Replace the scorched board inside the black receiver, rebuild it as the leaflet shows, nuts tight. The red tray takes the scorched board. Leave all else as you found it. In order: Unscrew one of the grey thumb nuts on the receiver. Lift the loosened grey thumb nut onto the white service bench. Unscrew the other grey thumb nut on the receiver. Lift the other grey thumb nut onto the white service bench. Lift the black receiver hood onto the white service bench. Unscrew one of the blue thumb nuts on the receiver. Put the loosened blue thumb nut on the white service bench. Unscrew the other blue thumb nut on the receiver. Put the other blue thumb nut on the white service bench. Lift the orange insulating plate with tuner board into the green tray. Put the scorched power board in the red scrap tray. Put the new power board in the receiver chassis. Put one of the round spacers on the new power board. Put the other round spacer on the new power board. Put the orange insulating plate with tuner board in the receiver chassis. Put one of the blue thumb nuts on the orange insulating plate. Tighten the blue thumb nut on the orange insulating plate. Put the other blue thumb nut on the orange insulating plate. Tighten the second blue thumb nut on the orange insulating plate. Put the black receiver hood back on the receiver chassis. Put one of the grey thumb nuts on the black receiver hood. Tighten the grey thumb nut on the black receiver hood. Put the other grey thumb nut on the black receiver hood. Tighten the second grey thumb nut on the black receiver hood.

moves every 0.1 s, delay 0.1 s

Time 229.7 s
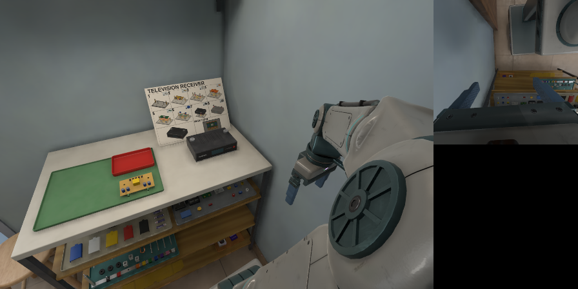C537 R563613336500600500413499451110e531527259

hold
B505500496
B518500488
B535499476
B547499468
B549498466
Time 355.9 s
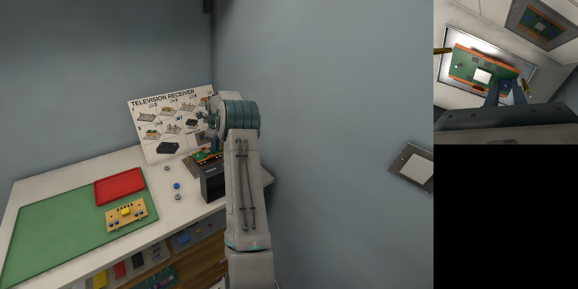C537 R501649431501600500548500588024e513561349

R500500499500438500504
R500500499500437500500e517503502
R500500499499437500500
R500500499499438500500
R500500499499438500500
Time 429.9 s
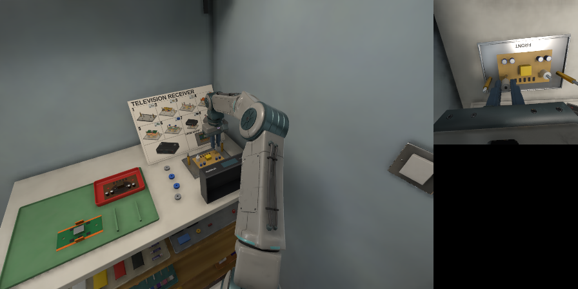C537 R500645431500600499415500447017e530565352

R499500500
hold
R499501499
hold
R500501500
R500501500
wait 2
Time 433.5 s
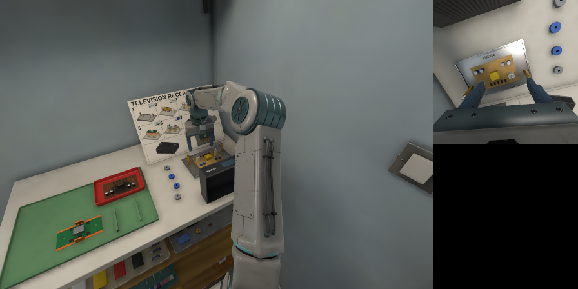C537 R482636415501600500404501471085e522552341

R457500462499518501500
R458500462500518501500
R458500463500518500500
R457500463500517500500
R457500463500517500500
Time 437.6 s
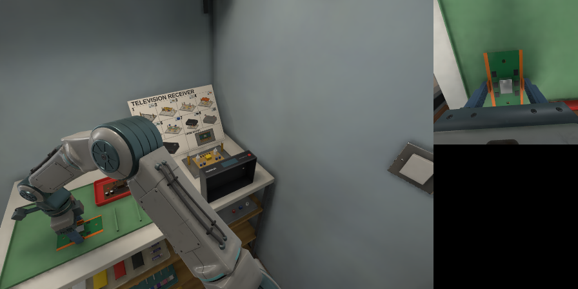C537 R387658334501600500451500587071e461555316

hold
R500489500
R500476500
R501460501
R504453503
R516459514
R529472526e528485504
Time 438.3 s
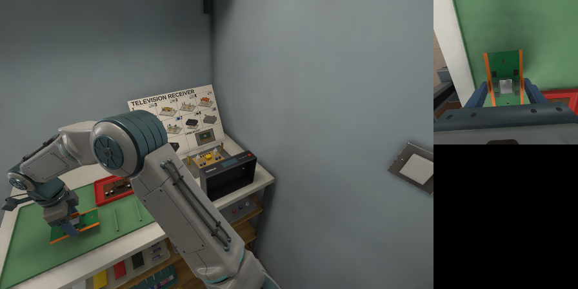C537 R388647334501600500451500587071e465550314

R539487536500499500500e530487510
R542495539
R543499539
R543500539
R543500539
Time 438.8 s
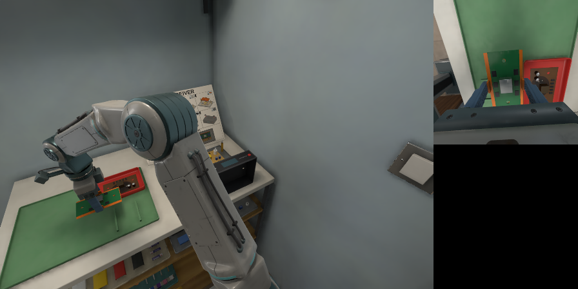C537 R404637348500600500450500586071e479543317

R543500539500499499500
R544500539
R543500539e523499512
R543500539
R543500539
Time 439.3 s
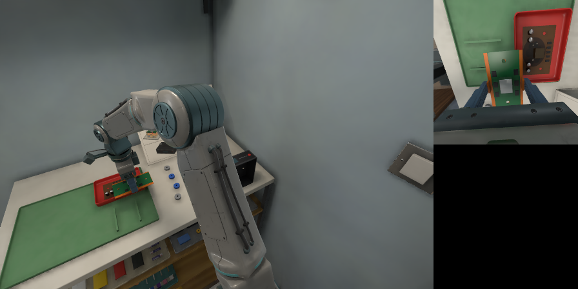C537 R427637369501600500449500586071e490541321

R543500539500499500500
R543499539
R543499539
R543500539
R543500539500499500500
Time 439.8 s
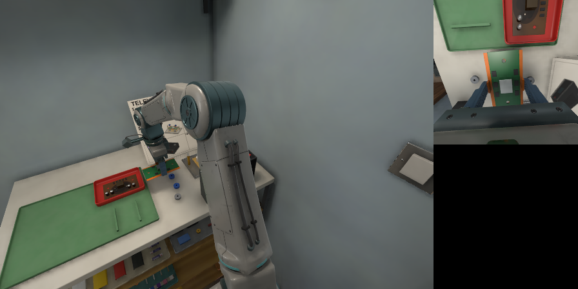C537 R449637389500600500448500586071e499542327

R543500539e519510517
R543500539e519511518
R543500539e518513518
R543500539501499499500e516514518
R542500538
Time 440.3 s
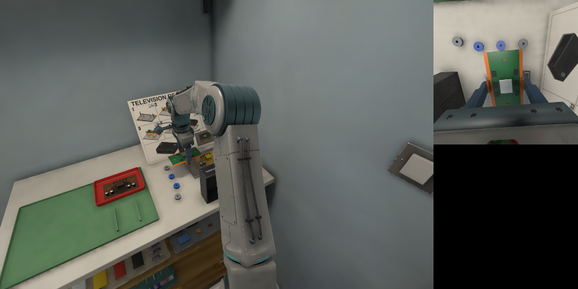C537 R470637408500600500447500585071e508547335

R537504534
R531509528500500500500
R518509516
R507504506
hold
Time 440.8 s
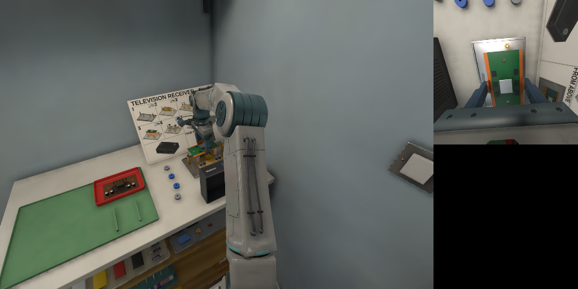C537 R487640423501600500447501584071e514554343

hold
hold
R506507504
R511513507
R511516507
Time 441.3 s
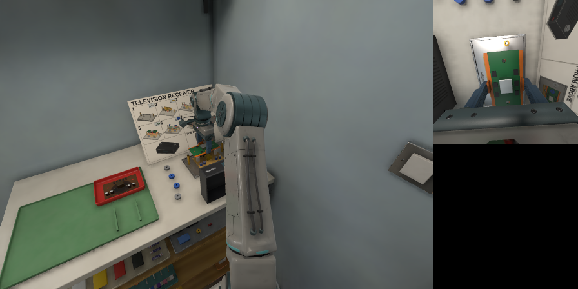C537 R489641424501600500446500584071e514555344

R504512503
R500508499
R499507499
hold
hold
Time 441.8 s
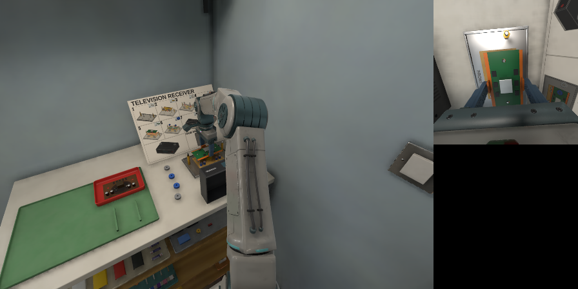C537 R490647425501600500447500585071e515557346

R500500500
hold
hold
R500504500
R500507500
R500508500
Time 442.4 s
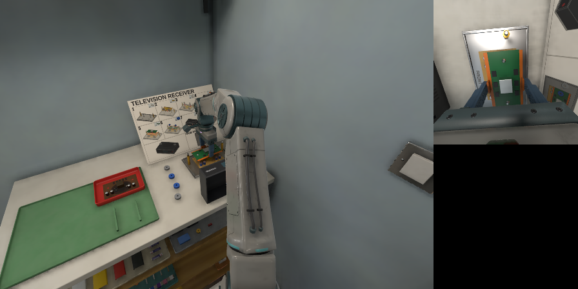C537 R490648425501600500447500584071e515557347

R500506500
hold
hold
R500502501
R501502502
R500502502
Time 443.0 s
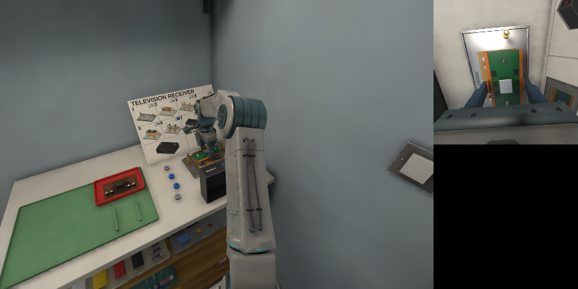C537 R490649425501600500446500584071e515558347

R499502501
R498502500
R498502499
R499502498
R501501498500500500497
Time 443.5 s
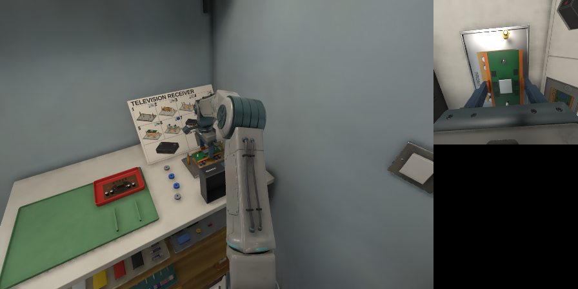C537 R490649425501600500447500585071e515558347

R502501498
R503501500
R503501501
R503501502500500500500
R501501501
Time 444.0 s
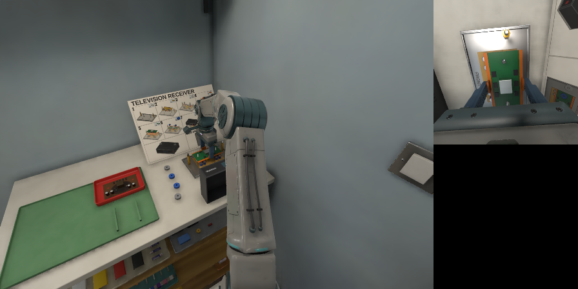C537 R491649425500600500447500585071e515558347

R500502501
R499502501
hold
hold
R500502500500500500515
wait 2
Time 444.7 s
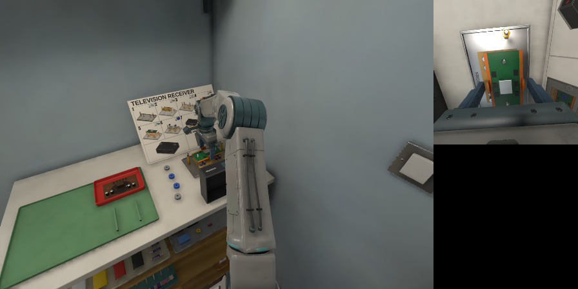C537 R490650425500600500447500585086e515558347

hold
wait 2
R500488500
R499475500
R498465498500498500500e503489491
R495466493500492500460
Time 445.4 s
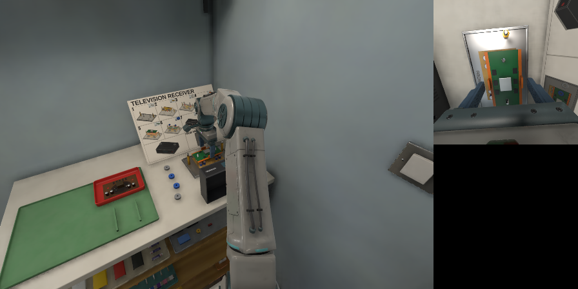C537 R490646425500600500447500585086e515557346

R487476480500478500460
R477488465500463500460
R471496457500454500484
R471499456499452499500
R471500456499452499500e503485482
